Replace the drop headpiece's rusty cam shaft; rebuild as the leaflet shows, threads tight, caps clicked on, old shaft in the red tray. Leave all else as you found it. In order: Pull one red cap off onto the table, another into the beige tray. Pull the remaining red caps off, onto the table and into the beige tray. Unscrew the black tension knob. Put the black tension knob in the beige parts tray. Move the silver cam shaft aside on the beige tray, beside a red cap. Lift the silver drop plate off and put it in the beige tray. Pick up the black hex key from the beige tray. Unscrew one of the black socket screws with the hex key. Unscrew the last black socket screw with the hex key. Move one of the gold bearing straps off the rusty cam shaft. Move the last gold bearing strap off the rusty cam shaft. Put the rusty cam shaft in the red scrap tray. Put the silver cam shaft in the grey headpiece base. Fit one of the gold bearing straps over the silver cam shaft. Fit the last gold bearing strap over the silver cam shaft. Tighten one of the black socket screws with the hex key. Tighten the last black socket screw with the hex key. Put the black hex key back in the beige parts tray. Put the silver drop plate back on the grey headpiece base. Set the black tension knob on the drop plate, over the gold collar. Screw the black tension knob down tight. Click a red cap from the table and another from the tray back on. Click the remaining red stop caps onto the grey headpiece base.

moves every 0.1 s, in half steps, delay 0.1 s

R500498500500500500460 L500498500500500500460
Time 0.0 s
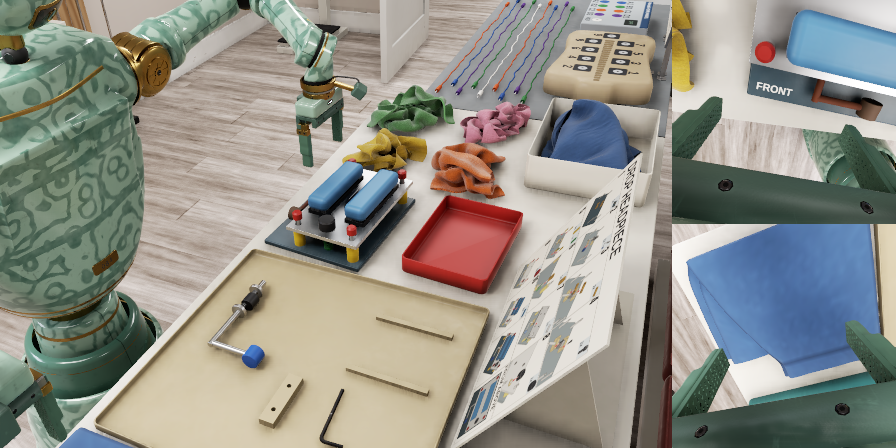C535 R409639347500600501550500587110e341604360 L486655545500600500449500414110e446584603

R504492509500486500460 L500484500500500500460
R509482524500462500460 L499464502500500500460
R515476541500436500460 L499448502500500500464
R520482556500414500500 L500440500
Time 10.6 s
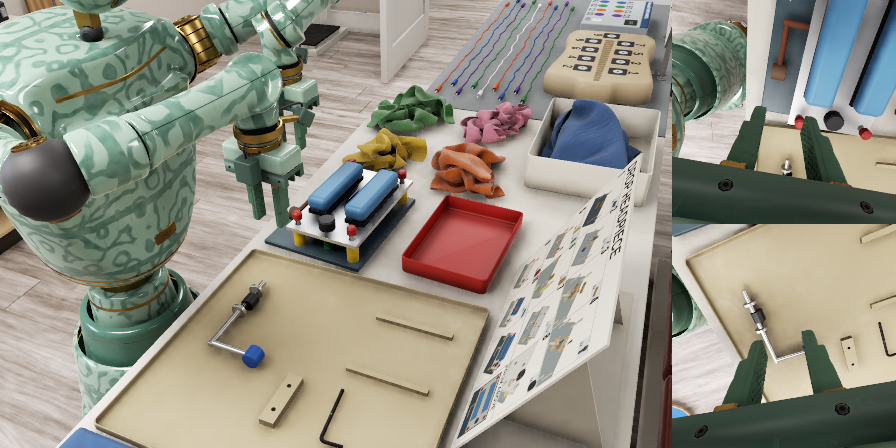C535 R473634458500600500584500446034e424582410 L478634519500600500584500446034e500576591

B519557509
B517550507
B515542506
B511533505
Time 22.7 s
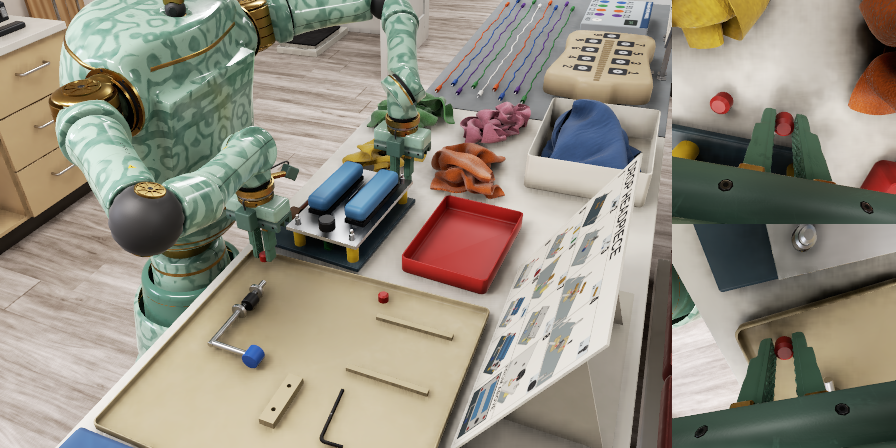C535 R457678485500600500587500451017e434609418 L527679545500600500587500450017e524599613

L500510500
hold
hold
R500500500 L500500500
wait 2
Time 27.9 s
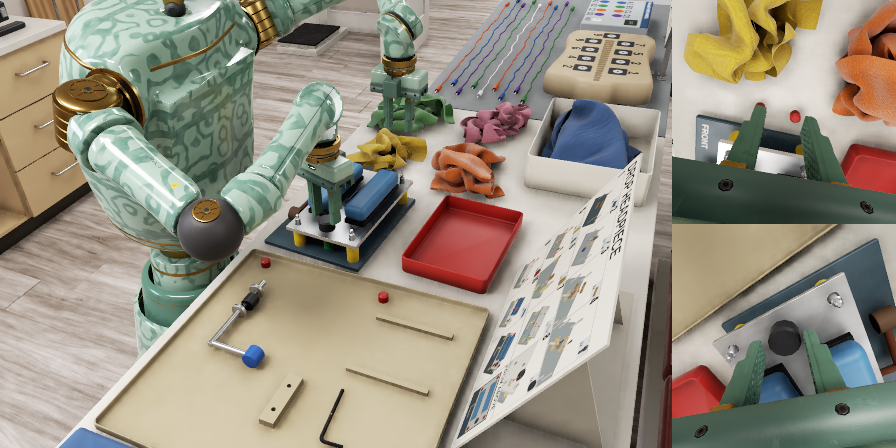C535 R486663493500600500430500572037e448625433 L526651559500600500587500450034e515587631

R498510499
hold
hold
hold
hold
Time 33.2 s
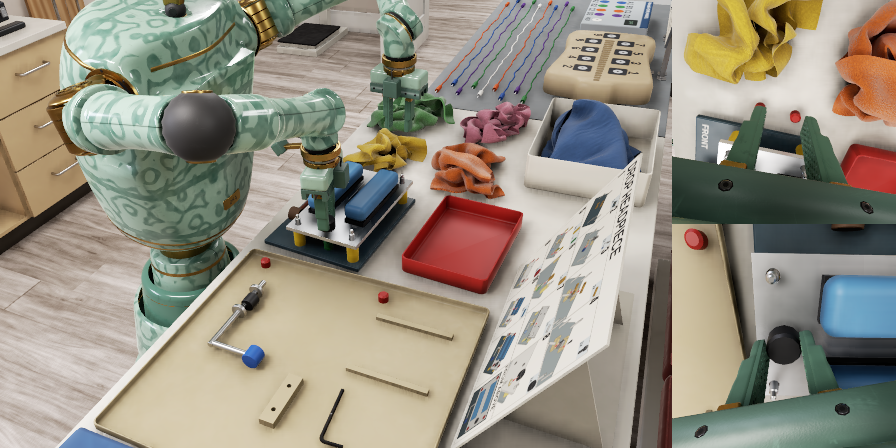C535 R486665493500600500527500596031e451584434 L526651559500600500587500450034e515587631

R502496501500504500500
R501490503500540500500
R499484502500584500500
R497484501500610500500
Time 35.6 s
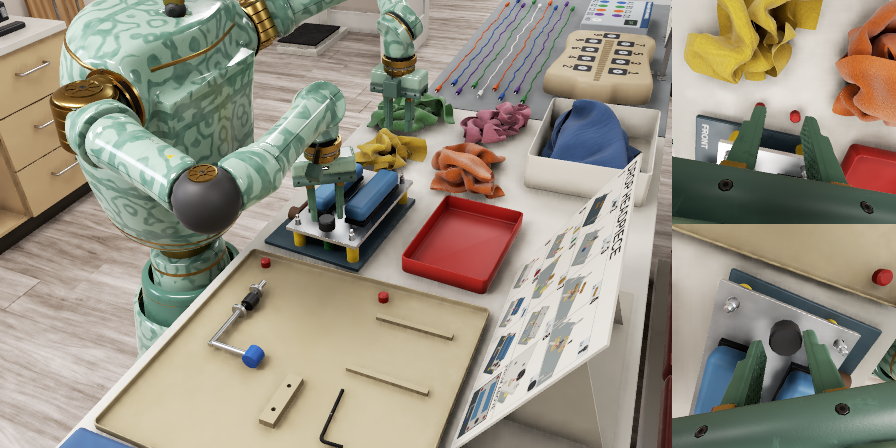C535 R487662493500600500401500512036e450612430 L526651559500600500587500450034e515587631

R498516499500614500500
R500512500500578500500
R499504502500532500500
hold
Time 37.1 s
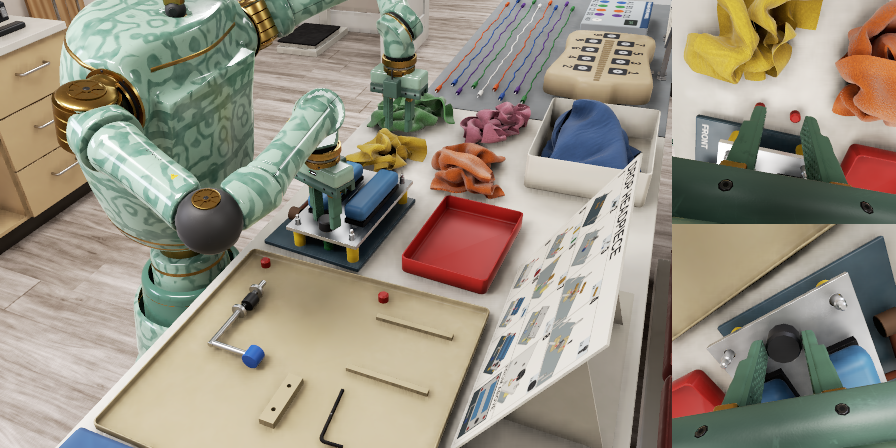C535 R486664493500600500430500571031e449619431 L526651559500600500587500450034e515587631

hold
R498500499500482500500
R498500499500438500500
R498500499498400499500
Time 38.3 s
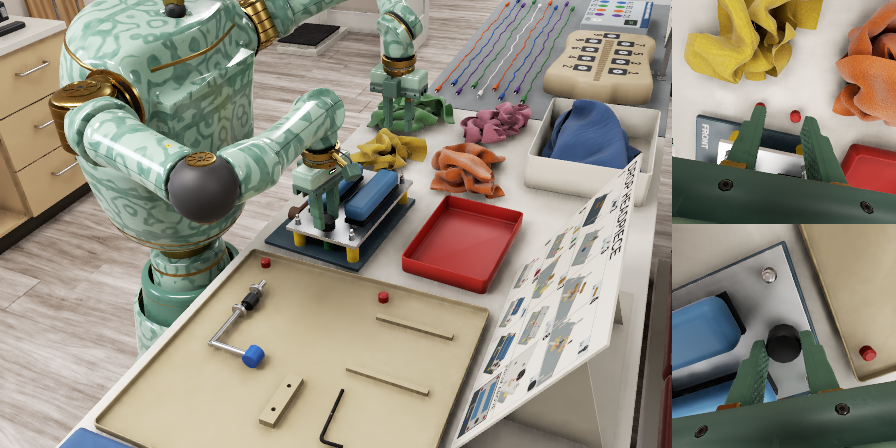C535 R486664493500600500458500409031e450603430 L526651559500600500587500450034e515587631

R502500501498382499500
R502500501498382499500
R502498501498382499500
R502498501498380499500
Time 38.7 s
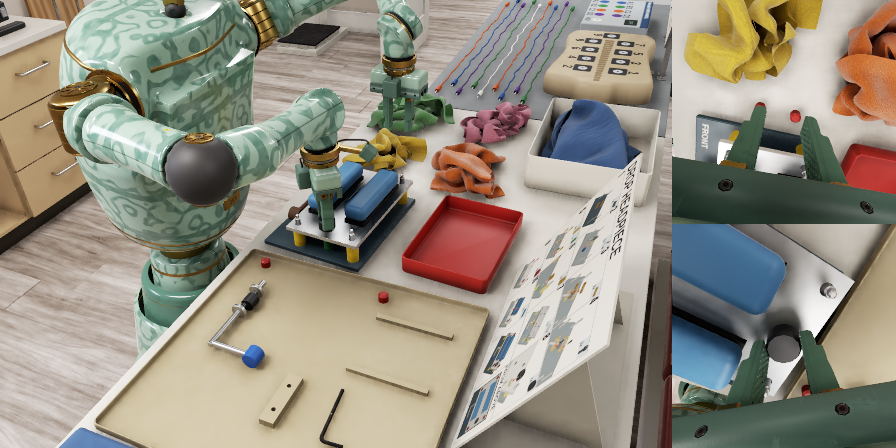C535 R486664493500600500542501409031e451596430 L526651559500600500587500450034e515587631

R502498501498382499500
R501498503498382499500
R501498503498382499500
R501498503499382497500
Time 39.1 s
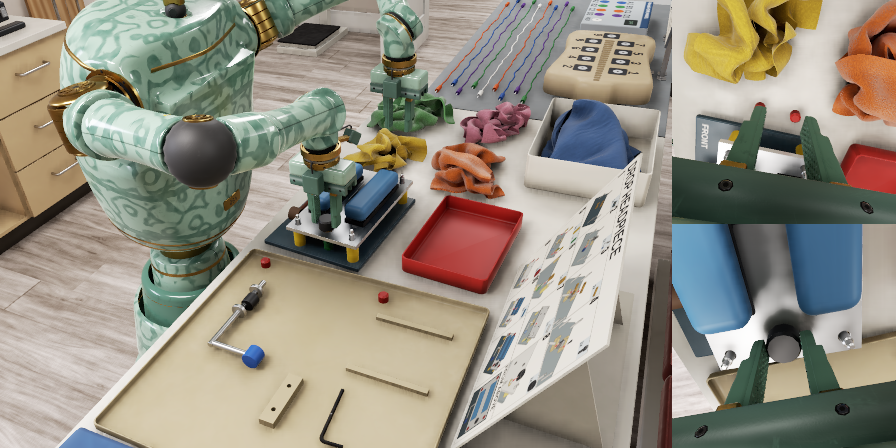C535 R486664492499600500596501474031e451590432 L526651559500600500587500450034e515587631

R501498503499380497500
R500498504498382499500
R500498504500380500500
R498498503500382500500
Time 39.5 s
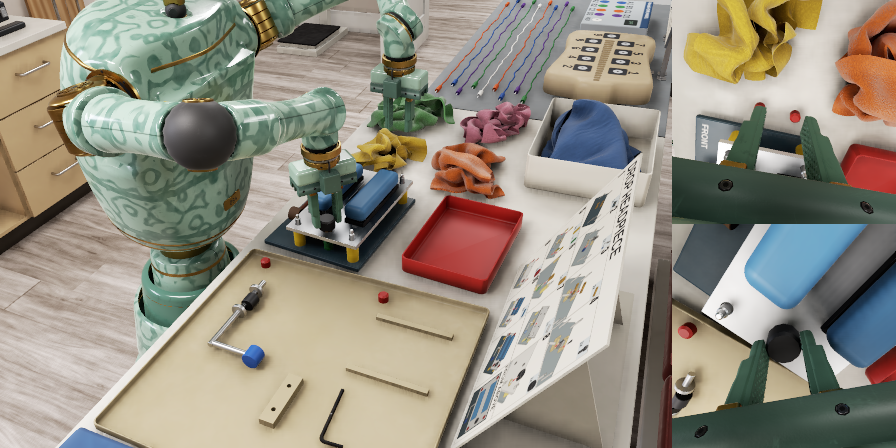C535 R486664492500600499582500557031e452585434 L526651559500600500587500450034e515587631

R498498503500382500500
R498498503500398500500
R498498503500444500500
hold
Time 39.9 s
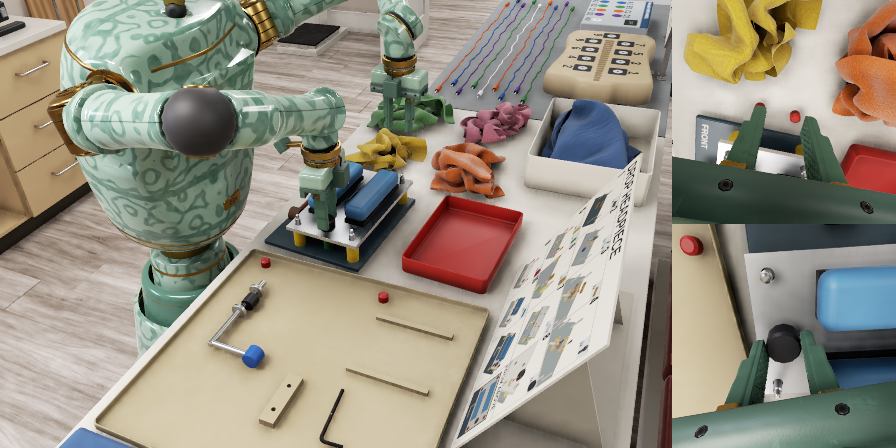C535 R486664493500600500528500596031e452582435 L526651559500600500587500450034e515587631

R498498503500498500500
hold
R497498501500500500510
R497498501500500500505
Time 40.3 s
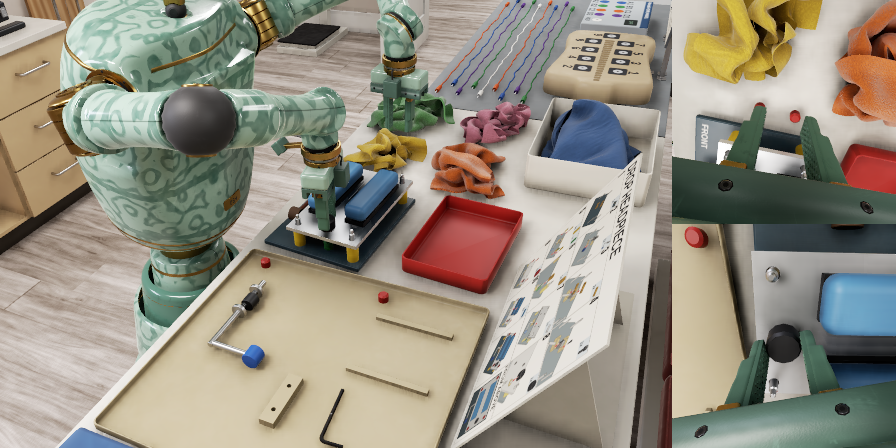C535 R486664493500600500527500596041e451582435 L526651559500600500587500450034e515587631

R499498502
hold
R500496500500520500500
R500488500500564500500
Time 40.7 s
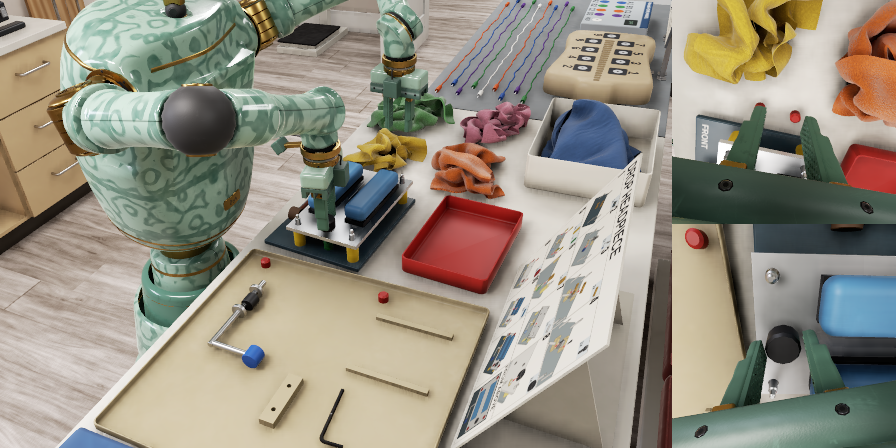C535 R486664493500600500532500595036e451582435 L526651560500600500587500450034e515587631

R500484500500602500500
R497486501501616498500
R497492501501618498500
R500496500502618501500
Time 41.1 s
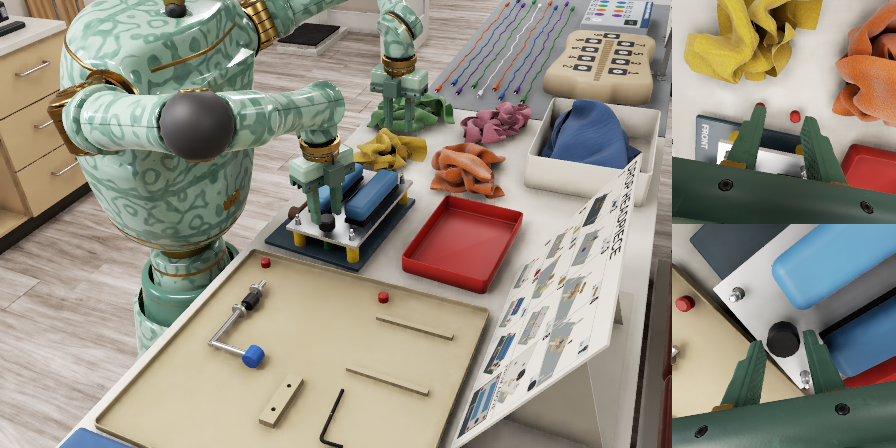C535 R486661493500600500590500543036e451584433 L526651559500600500587500450034e515587631

R500498500502616501500
R498500499500616500500
R497500501499616497500
R499500502501618498500
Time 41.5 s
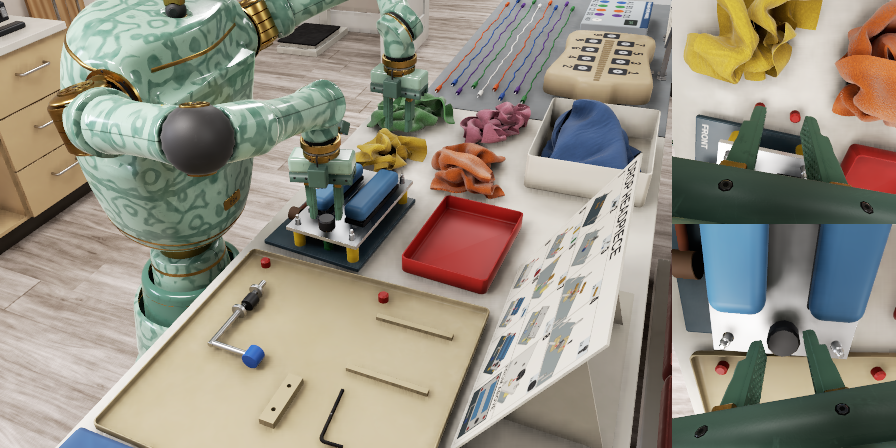C535 R486661493500600500591500459036e451589432 L526651559500600500587500450034e515587631

R500498500500618500500
R500500500500620500500
R499500502500618500500
R497500501501616498500
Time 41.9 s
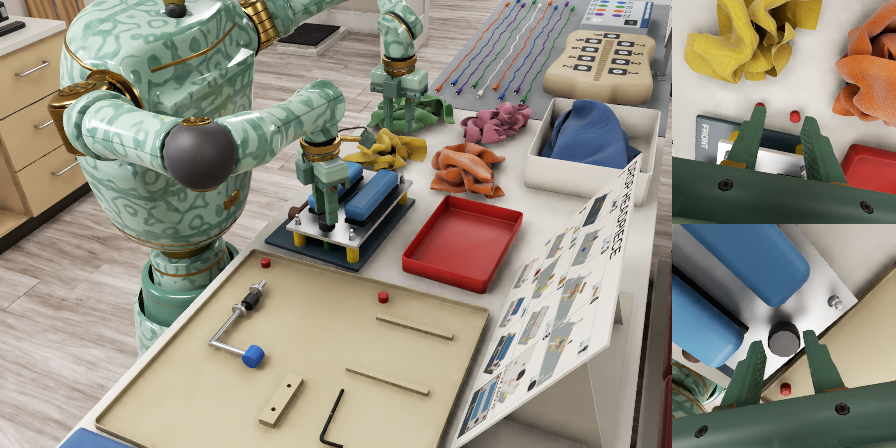C535 R486661493500600500527500404036e451594431 L526651559500600500587500450034e515587631

R498500499501618498500
R500500500500618500500
R500500500500618500500
R499500502500618500500
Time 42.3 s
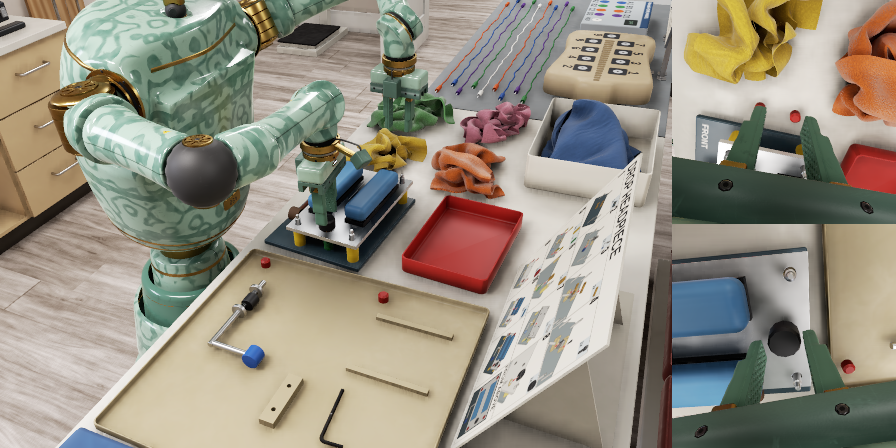C535 R486661493500600500443500418036e450600430 L526651559500600500587500450034e515587631

R497500501500616500500
R498498499500616500500
R500500500500618500500
R500504500501618498500
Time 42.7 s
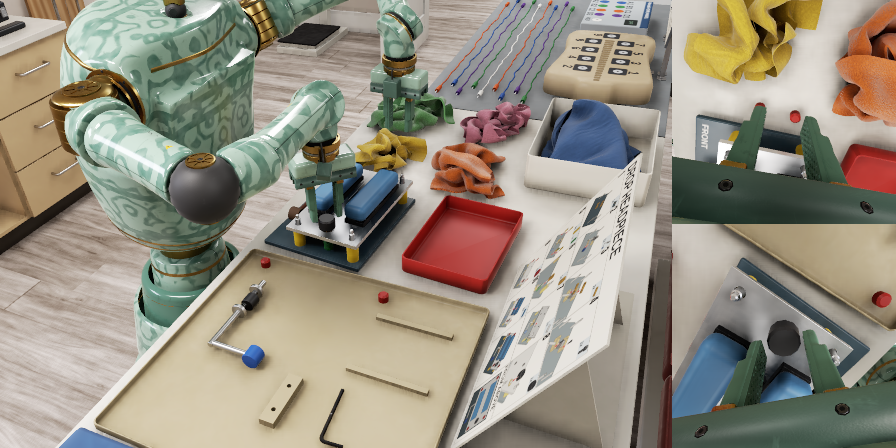C535 R486661493500600500401500490036e450607430 L526651559500600500587500450034e515587631

R499510502501618498500e495548504
R497514501500618500500e496554507
R497514501500600500500e497542505
R500510500500556500500
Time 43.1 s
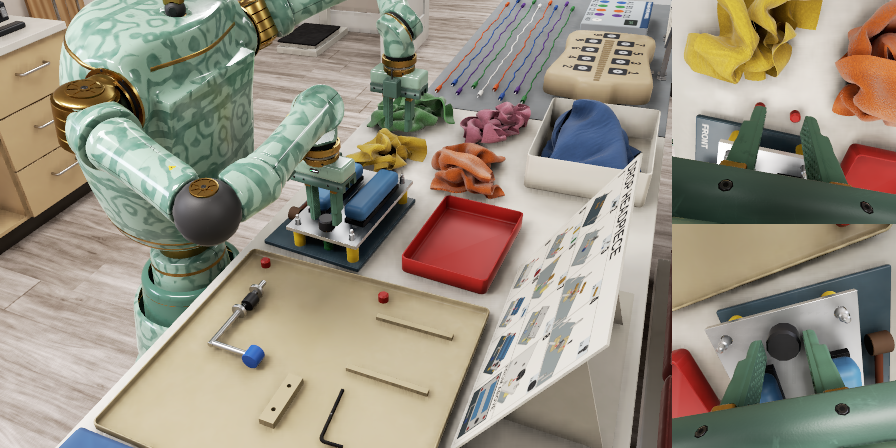C535 R486664493500600500425500566036e449616431 L526651560500600500587500450034e515587631

hold
hold
R497498501500498500464
hold
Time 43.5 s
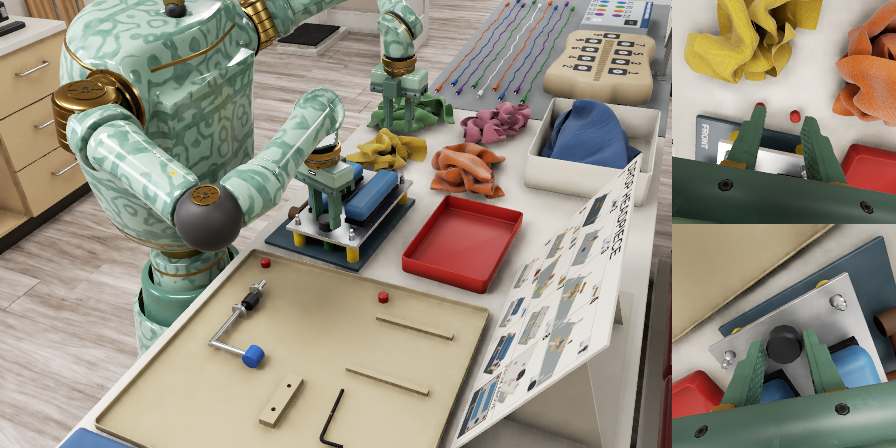C535 R486664493500600500430500572034e449617431 L526651559500600500587500450034e515587631

hold
hold
R499498502500496500500
R500498500500460500500
R500498500500414500500
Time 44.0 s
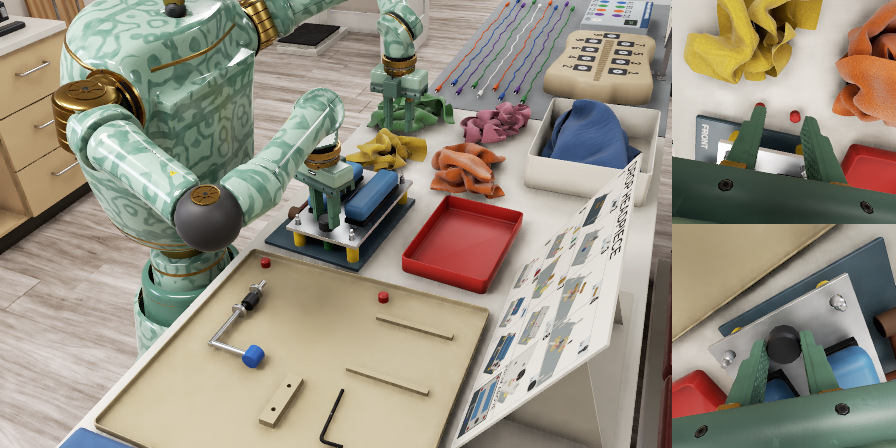C535 R486664493500600500427500569030e449616431 L526651559500600500587500450034e515587631

R500498500500388500500
R501498498500384500500
R501498498500382500500
R501498498498382499500
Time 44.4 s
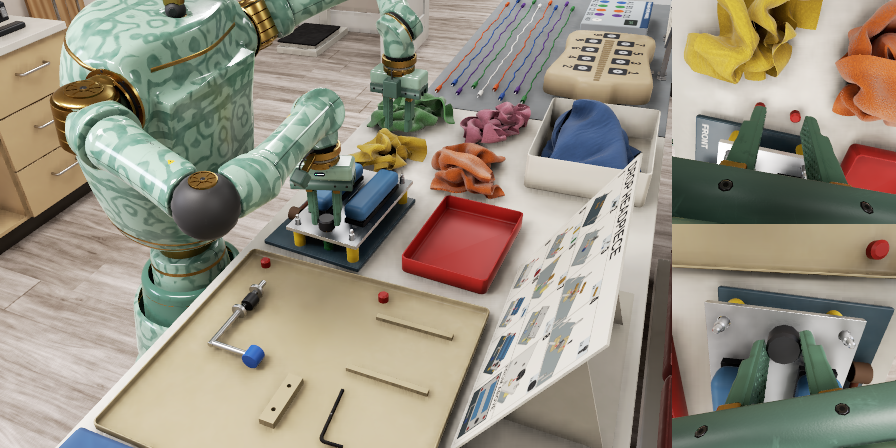C535 R486664493500600501400500495030e450609430 L526651559500600500587500450034e515587631

R501498498498384499500
R501498498498382499500
R501498498498382499500
R501498498498382499500
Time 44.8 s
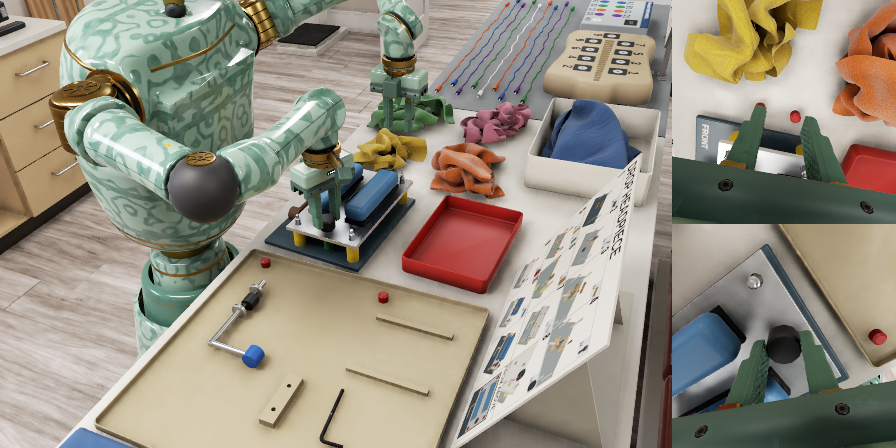C535 R486664493500600501440500420030e450602430 L526651560500600500587500450034e515587631

R503498499498382499500
R503498499498382499500
R503498499499382497500
R503498499499384497500
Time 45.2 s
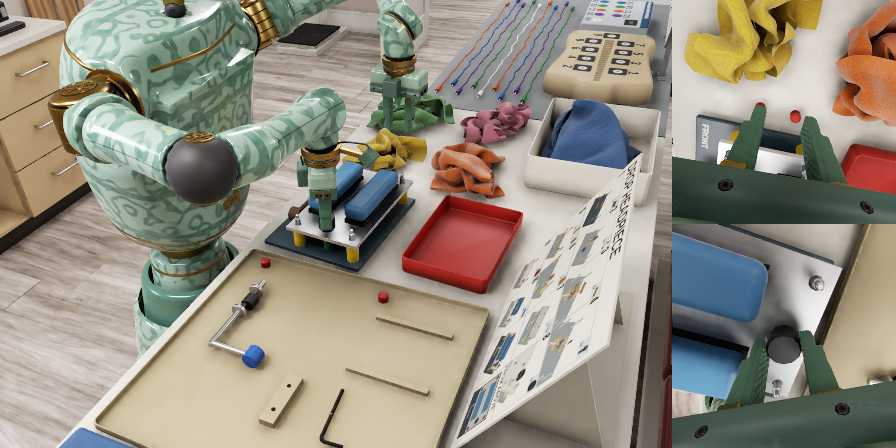C535 R486664493499600500523501403030e451595431 L526651559500600500587500450034e515587631

R502498501499384497500
R502498501498382499500
R502498501498380499500
R502498501499382497500
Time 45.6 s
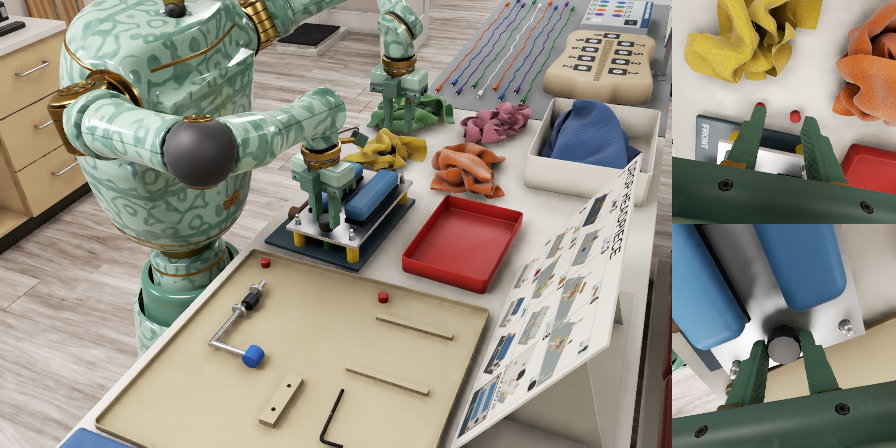C535 R486664493499600500589501454030e451590432 L526651559500600500587500450034e515587631

R502498501499382497500
R502498501499382497500
R502498501499382497500
R502496501499382497500
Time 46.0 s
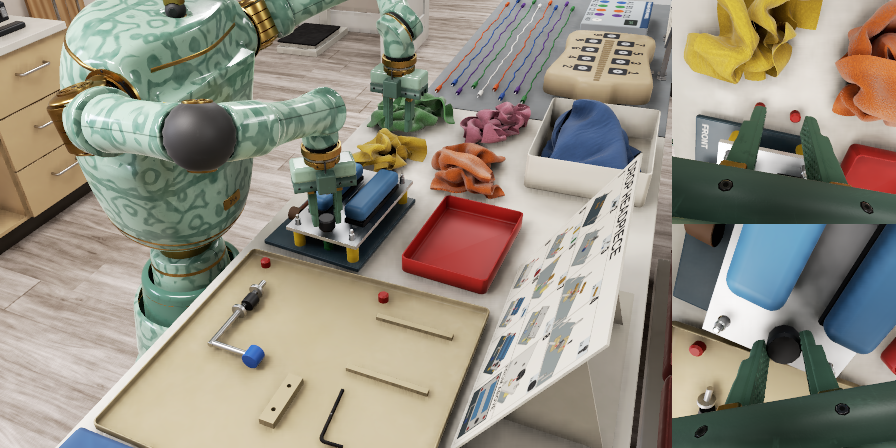C535 R486664493499600500592501538030e451585434 L526651559500600500587500450034e515587631

R502496501499380497500
R502496501501386498500
R502496501501422498500
R502498501501466498500
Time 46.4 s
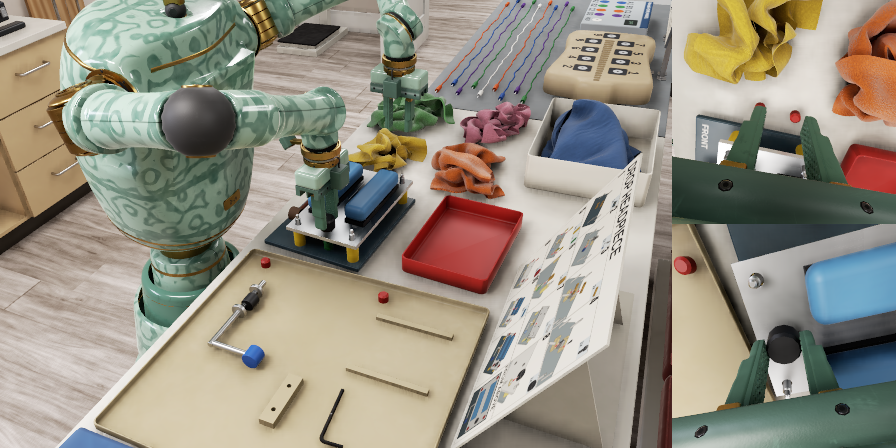C535 R486664493499600500534500594030e452582435 L526651559500600500587500450034e515587631

hold
hold
R500498500501500498510
R500496500501500498506
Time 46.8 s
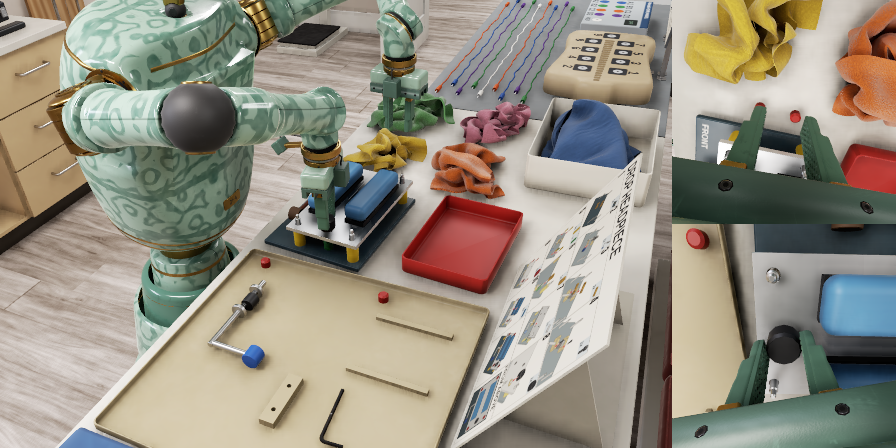C535 R486664493500600500527500596033e451582435 L526651559500600500587500450034e515587631

hold
hold
R500500500500504500500
R500494500500540500500
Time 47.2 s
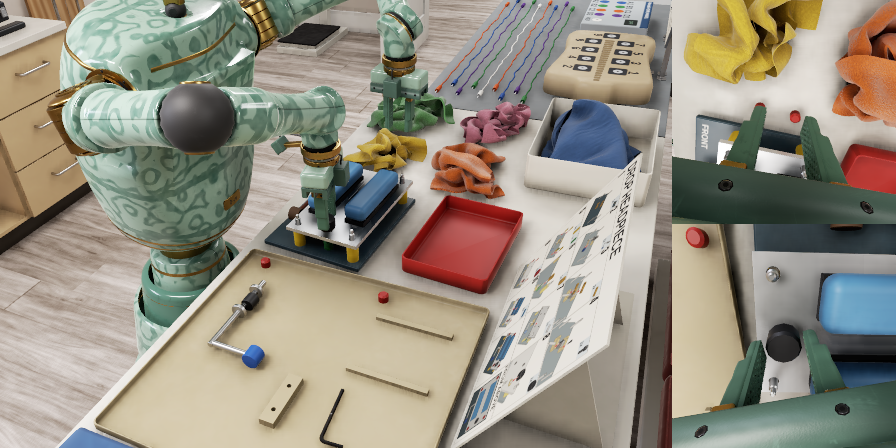C535 R486664493500600500527500596036e451582435 L526651560500600500587500450034e515587631

R500486500500586500500
R497484501500612500500
R499488502500618500500
R500494500500618500500
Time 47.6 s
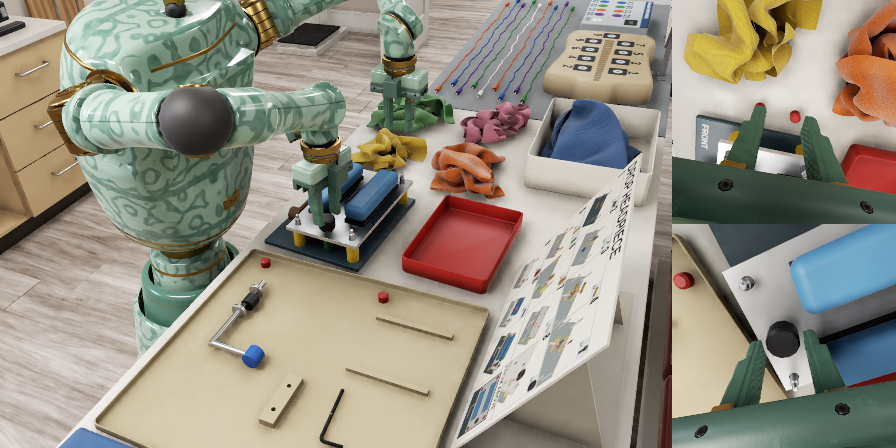C535 R486661493500600500578500562036e451583434 L526651559500600500587500450034e515587631

R500498500500618500500
R498498499501618498500
R497498501501618498500
R499500502500618500500
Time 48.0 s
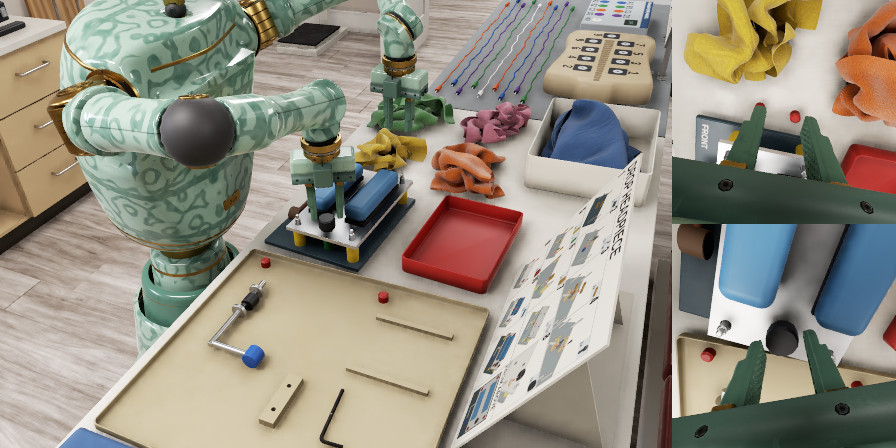C535 R486661493500600500598500480036e451587432 L526651559500600500587500450034e515587631

R500500500502618501500
R500500500501620498500
R498500499500618500500
R497498501500618500500
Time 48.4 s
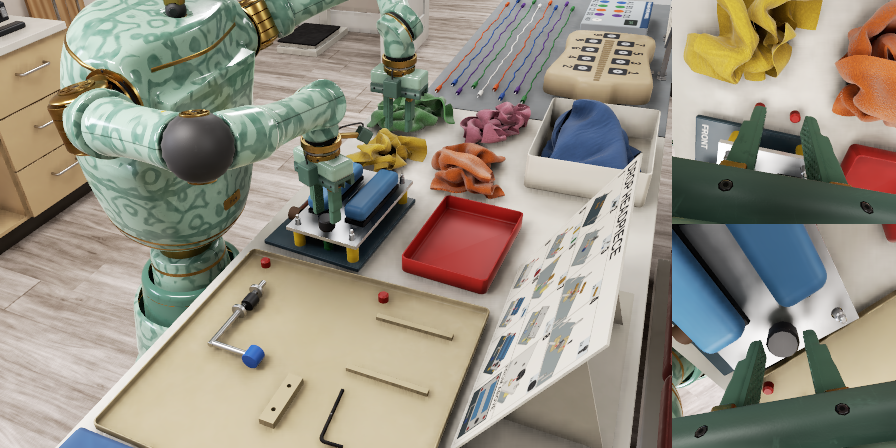C535 R486661493500600500548500412036e451592431 L526651559500600500587500450034e515587631

R499500502500618500500
R499500502500618500500
R500500500500618500500
R498500499500618500500
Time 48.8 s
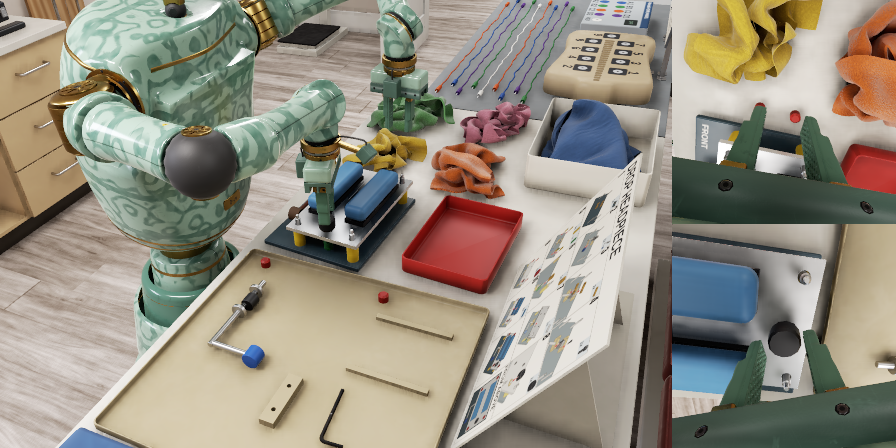C535 R486661493500600500463500407036e450598430 L526651559500600500587500450034e515587631

R498500499500618500500
R500498500500616500500
R499500502500618500500
R497502501500618500500
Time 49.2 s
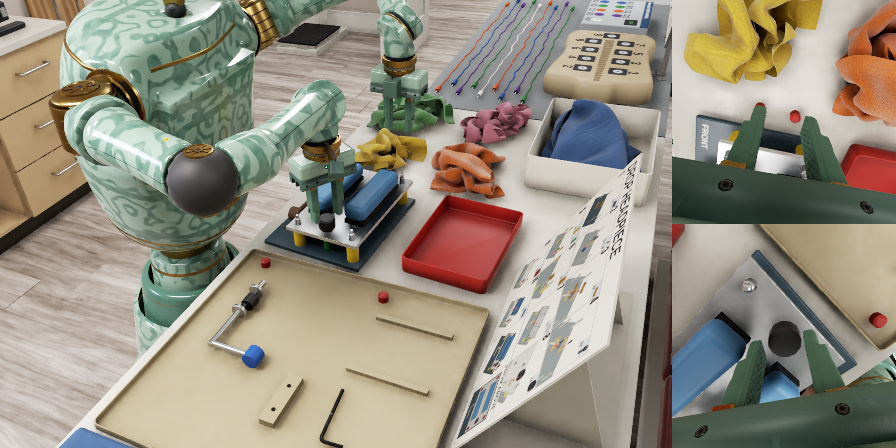C535 R487661493500600500405500468036e450604430 L526651559500600500587500450034e515587631

R497506501500620500500
R500512500500618500500
R500516500500614500500
R500512500500578500500
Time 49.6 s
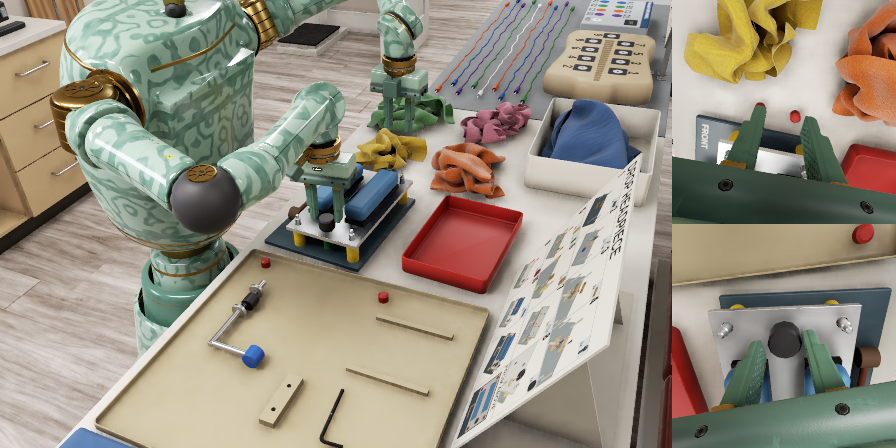C535 R486663493500600500415500553036e450613430 L526651559500600500587500450034e515587631

R497504501500532500500
R497500501
hold
R500500500500498500464
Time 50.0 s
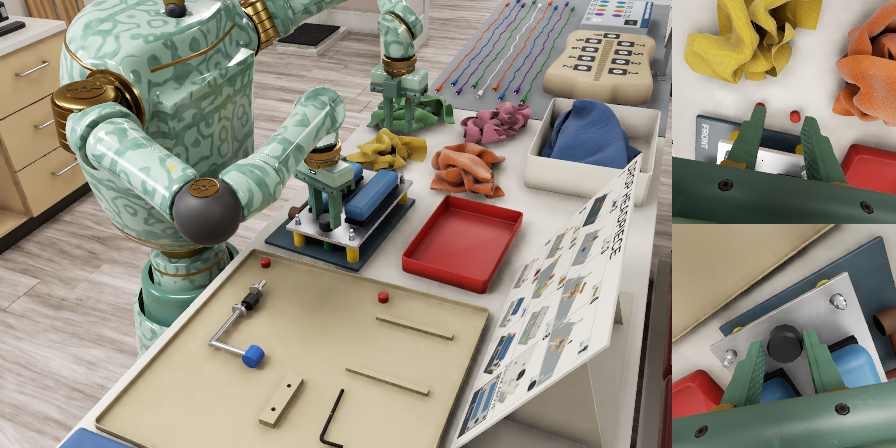C535 R486664493500600500430500572036e449614430 L526651560500600500587500450034e515587631

hold
hold
hold
R500498500498498499500
R500498500498462499500
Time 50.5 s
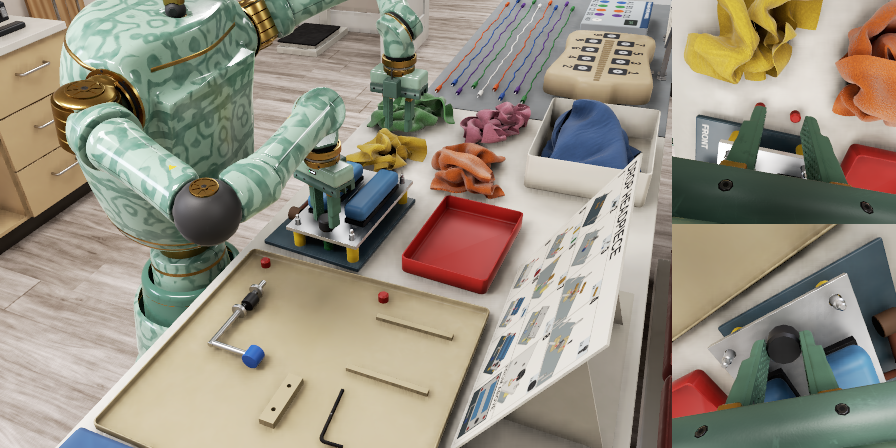C535 R486664493499600500430500571030e450614430 L526651560500600500587500450034e515587631

R497500501500414500500
R497500501499386497500
R497500501498382499500
R497500501498382499500
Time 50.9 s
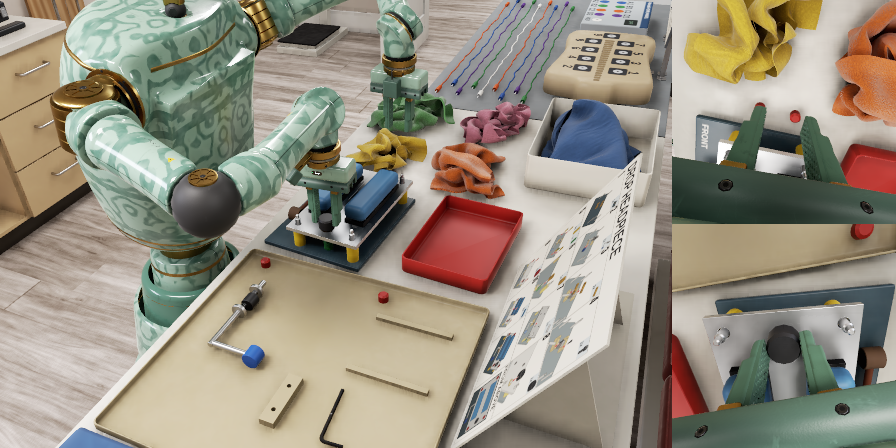C535 R486664493500600500401500516030e450608430 L526651559500600500587500450034e515587631

R497500501498382499500
R497498501500384500500
R497498501500382500500
R499498502498382499500
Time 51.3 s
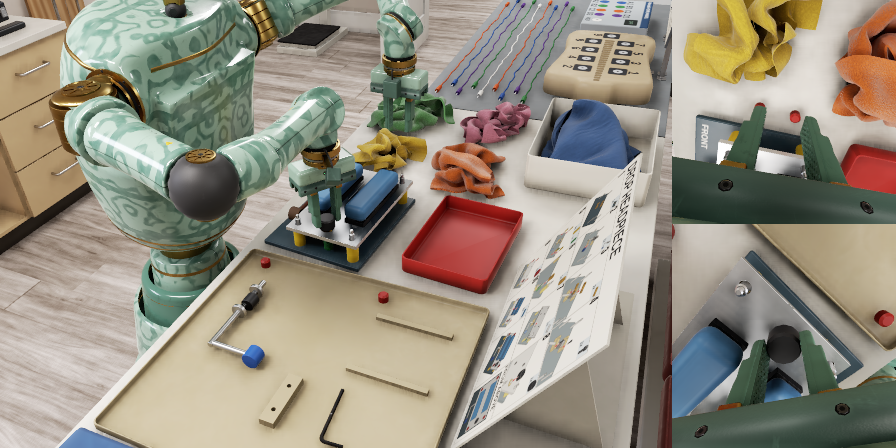C535 R486664493500600500424500435030e450601430 L526651559500600500587500450034e515587631

R499498502498382499500
R499498502498382499500
R499498502497382501500
R499498502497382501500
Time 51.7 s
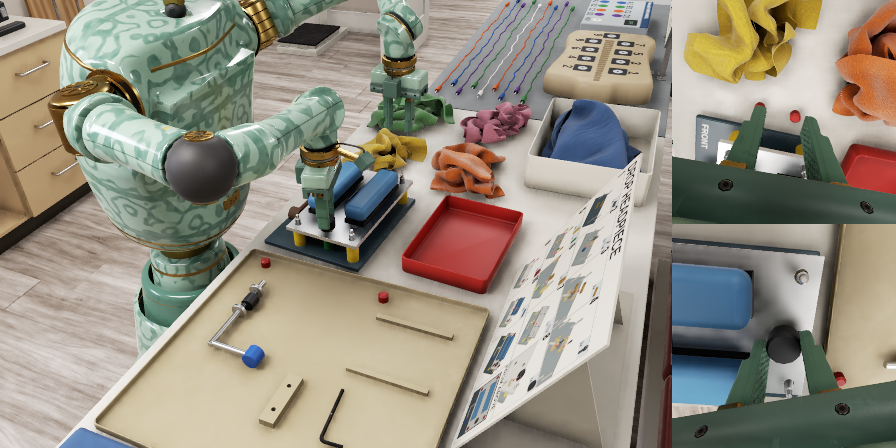C535 R486664493500600500500500400030e451595431 L526651559500600500587500450034e515587631

R499498502498382499500
R499498502498380499500
R499498502498380499500
R499498502498382499500
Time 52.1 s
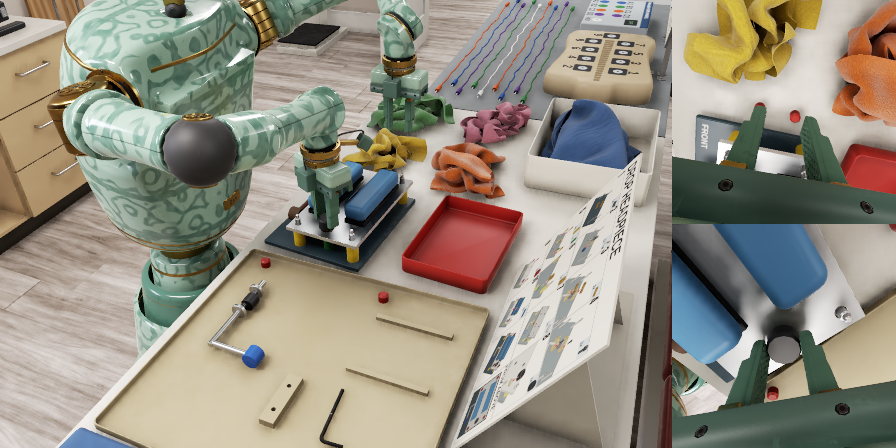C535 R486664493500600500577500436030e451589432 L526651559500600500587500450034e515587631

R499498502498382499500
R499498502498380499500
R499498502498382499500
R499498502500382500500
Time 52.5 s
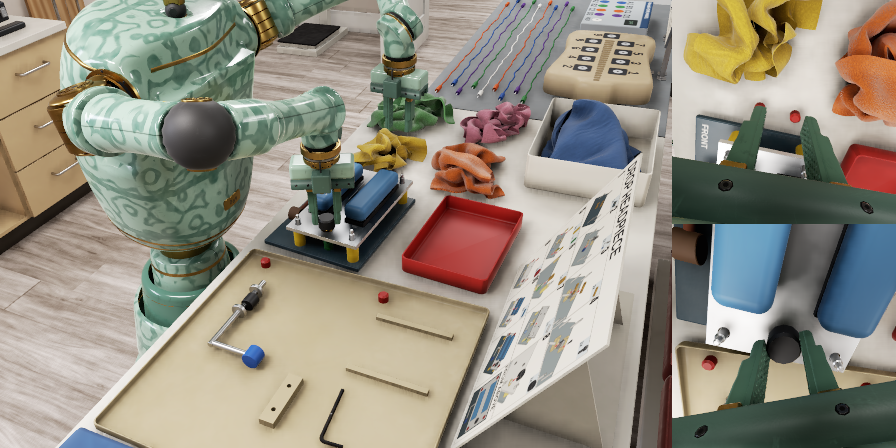C535 R486664493500600500598500518030e451585434 L526651559500600500587500450034e515587631

R499498502500380500500
R499498502500382500500
R499498502500386500500
R499498502500420500500
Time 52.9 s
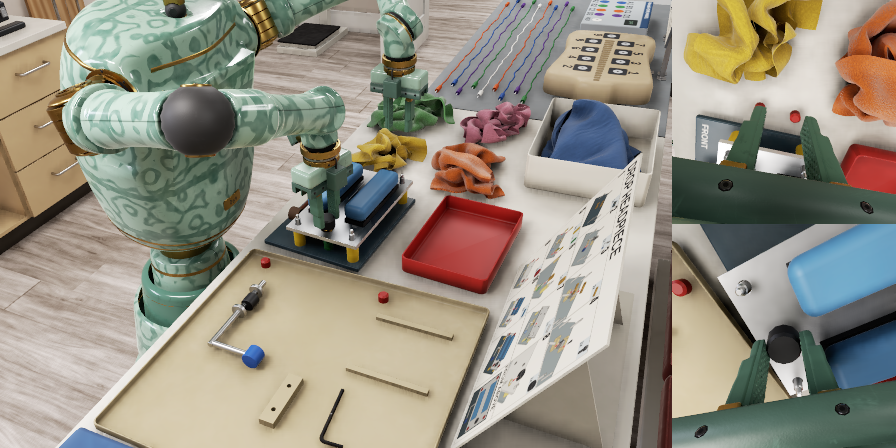C535 R486664493500600500550500587030e451581435 L526651559500600500587500450034e515587631

hold
R499498502500494500500
hold
R499498502500500500510
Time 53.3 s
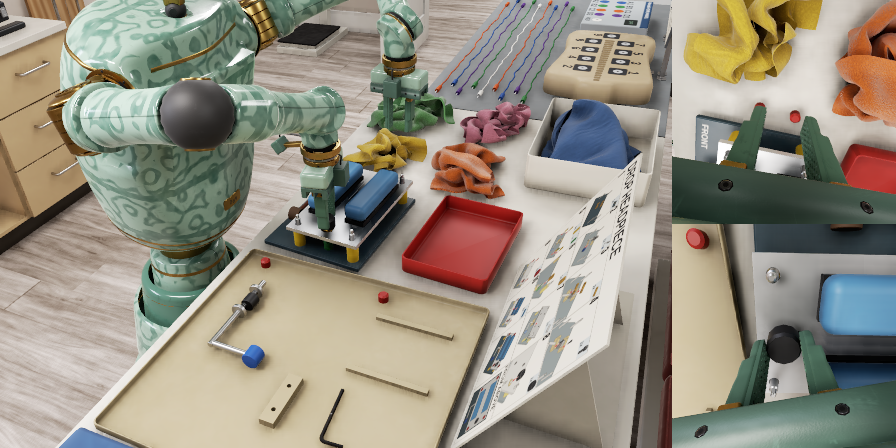C535 R486664493500600500527500596030e451581435 L526651559500600500587500450034e515587631

R497498501500500500506
R497498501500504500500
R500492500500540500500
R500486500500586500500
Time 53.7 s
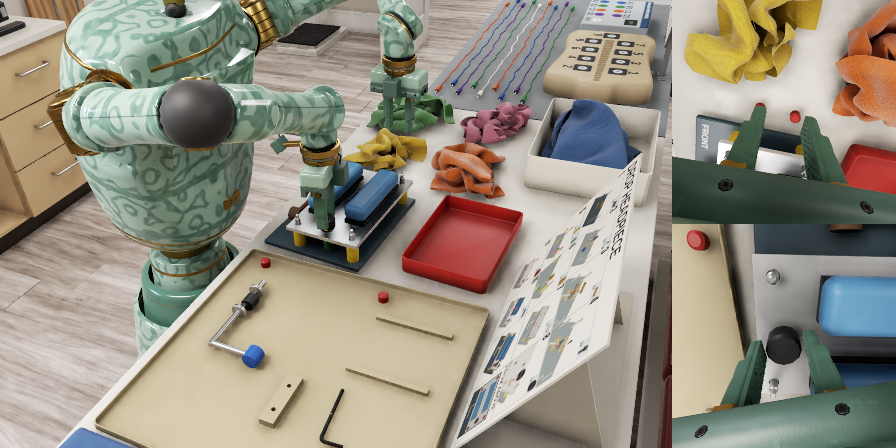C535 R486663493500600500531500595036e451581435 L526651560500600500587500450034e515587631

R500484500500612500500
R498488499500618500500
R498494499500618500500
R500498500501618498500
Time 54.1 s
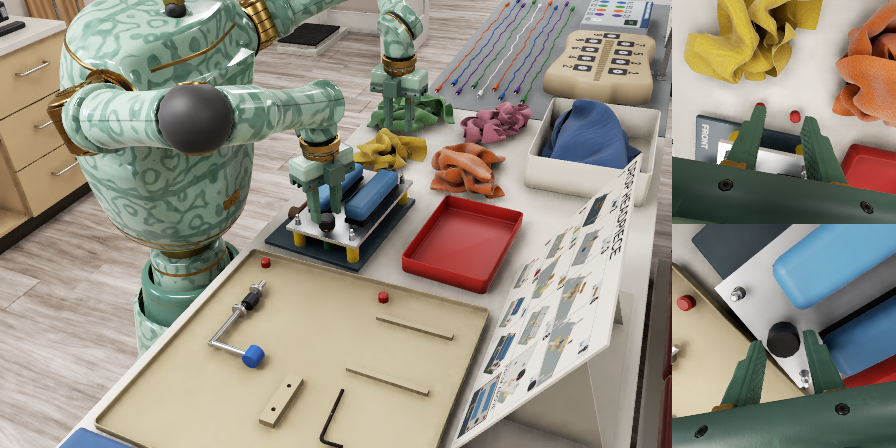C535 R486661493500600500590500544036e451583434 L526651560500600500587500450034e515587631

R499498502501618498500
R497500501500618500500
R498500499500618500500
R500500500501618498500
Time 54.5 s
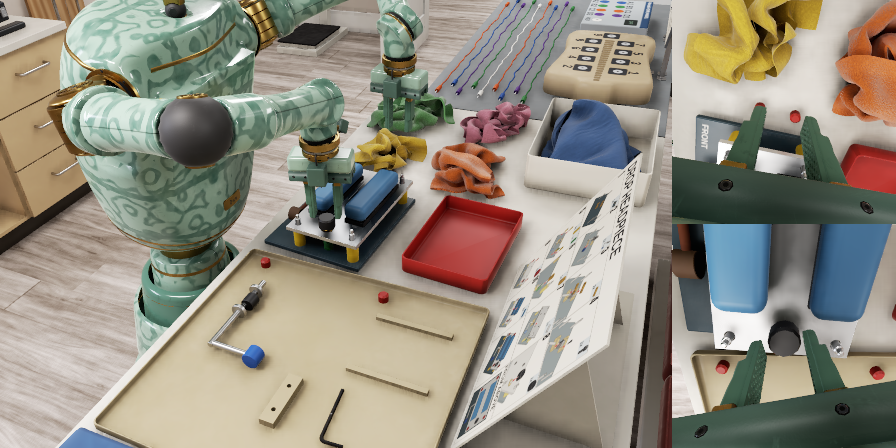C535 R486661493500600500591500459036e451587432 L526651559500600500587500450034e515587631

R499498502501618498500
R499500502500618500500
R500500500500618500500
R500500500500618500500
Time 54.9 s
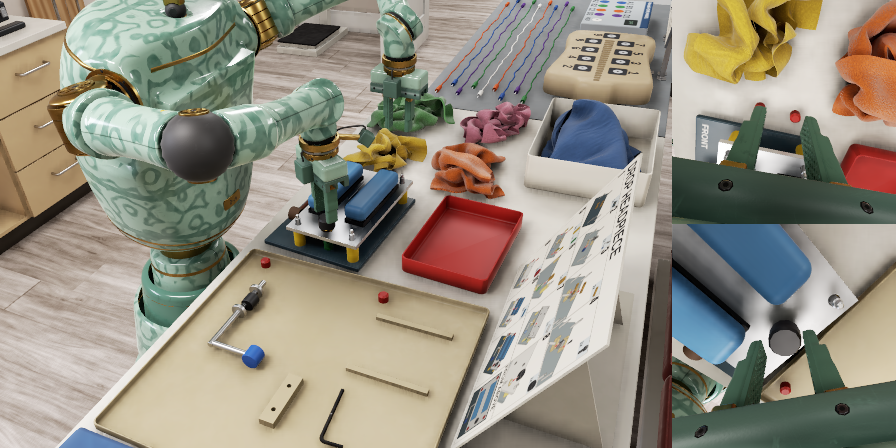C535 R486661493500600500527500404036e451592431 L526651559500600500587500450034e515587631

R498500499501618498500
R498500499501616498500
R497498501500618500500
R499498502502618501500
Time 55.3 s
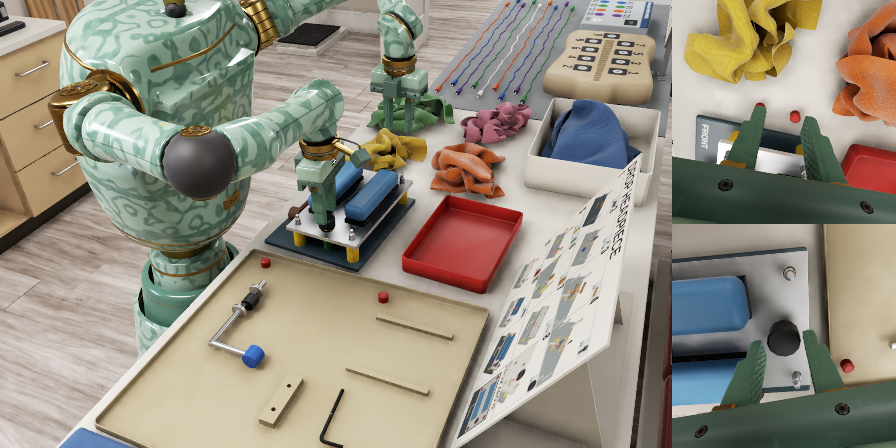C535 R486661493500600500444500417036e450597430 L526651559500600500587500450034e515587631

R499500502500618500500
R498500499500618500500
R498502499500618500500
R500506500500618500500
